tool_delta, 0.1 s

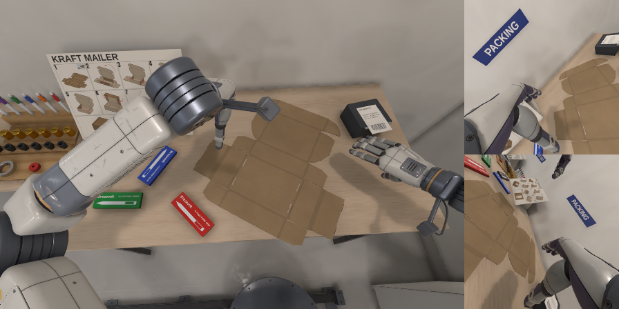R 376 573 273, -6 85 53, -78 -37 51, 96, tips 15 -12 123, 21 106 124, 4 106 125, -13 107 122, -28 104 102. L -23 399 295, 2 100 3, -18 4 -98, 96, tips 15 12 123, 21 -106 124, 4 -106 125, -13 -107 122, -28 -104 102. Base. Camera 728, -1 88 47, 100 2 0

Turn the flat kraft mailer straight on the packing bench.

R524514524506513496500t500500500i500500500m500500500r500500500l500500500 L490501560503502519500 B500500500
